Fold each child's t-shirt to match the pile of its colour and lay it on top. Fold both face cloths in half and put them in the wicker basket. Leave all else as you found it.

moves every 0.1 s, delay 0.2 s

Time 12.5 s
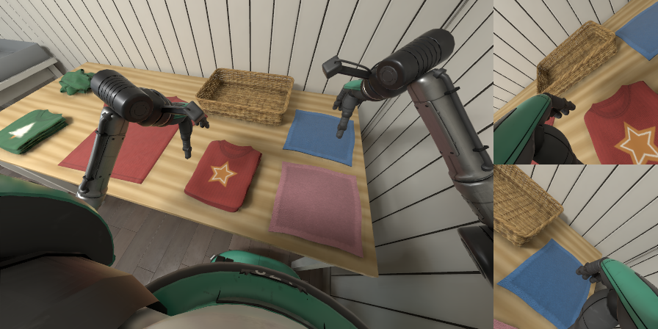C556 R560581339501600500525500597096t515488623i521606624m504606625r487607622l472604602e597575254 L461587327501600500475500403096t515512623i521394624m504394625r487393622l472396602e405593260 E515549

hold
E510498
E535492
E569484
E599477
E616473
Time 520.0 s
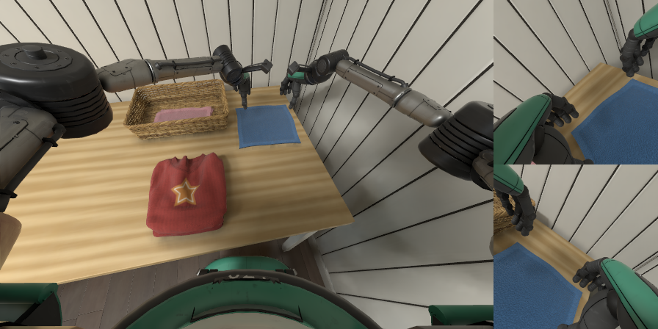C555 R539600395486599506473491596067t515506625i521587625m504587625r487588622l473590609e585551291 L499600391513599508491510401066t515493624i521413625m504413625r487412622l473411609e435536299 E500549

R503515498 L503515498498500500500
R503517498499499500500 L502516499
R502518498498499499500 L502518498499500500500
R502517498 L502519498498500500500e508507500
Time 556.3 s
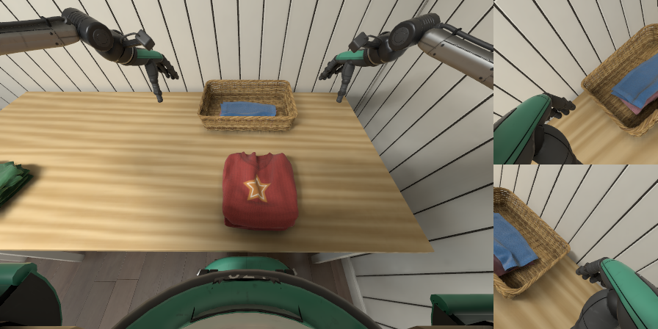C555 R568578379491599508477490597096t515488623i521605624m504606625r487607622l473601604e610539273 L434578377509599508480510402096t515512623i521394624m504394625r487393622l472396602e388521273 E500549

hold
hold
hold
hold
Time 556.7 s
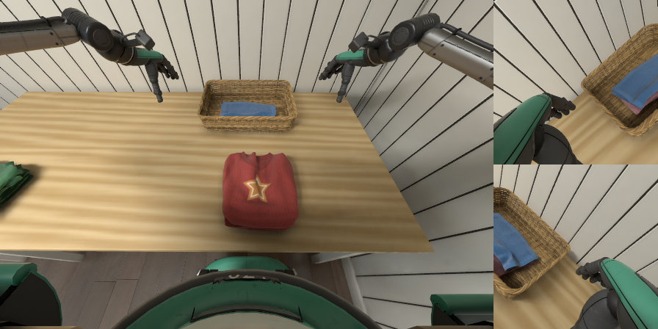C555 R568578379491599508477490597096t515488623i521605624m504606625r487607622l473601604e610539273 L434578377509599508480510402096t515512623i521394624m504394625r487393622l472396602e388521273 E500549

hold
hold
hold
hold
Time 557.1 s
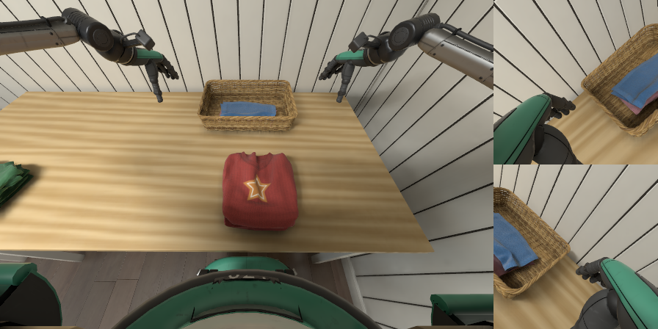C555 R568578379491599508477490597096t515488623i521605624m504606625r487607622l473601604e610539273 L434578377509599508480510402096t515512623i521394624m504394625r487393622l472396602e388521273 E500549

done
